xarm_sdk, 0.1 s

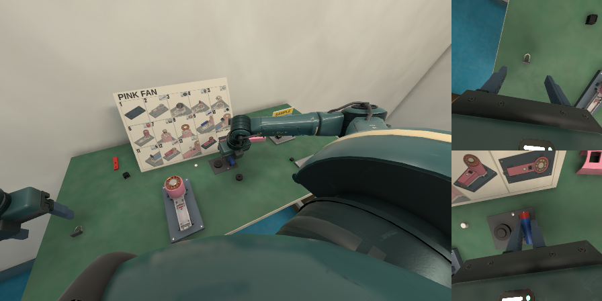R 440 -315 26, 31 -7 -95, -19 -98 0, 16. L 459 226 114, 17 -2 -98, -8 -100 0, 78. Base. Camera 96 -47 502, 58 -41 -71, -58 -82 0
right.set_servo_cartesian([440.1, -314.6, 25.8, 179.7, -18.7, -11.1])
right.set_gripper_position(127)
left.set_servo_cartesian([458.9, 225.7, 114.4, 179.7, -10.0, -4.7])
left.set_gripper_position(606)
base.move(0.0, 0.0, 0.0)

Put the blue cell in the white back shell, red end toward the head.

right.set_servo_cartesian([439.8, -313.2, 39.8, 179.7, -18.7, -11.1])
right.set_gripper_position(0)
left.set_servo_cartesian([458.9, 225.7, 114.4, 179.8, -10.0, -4.7])
base.move(-0.1, 0.2, 0.0)
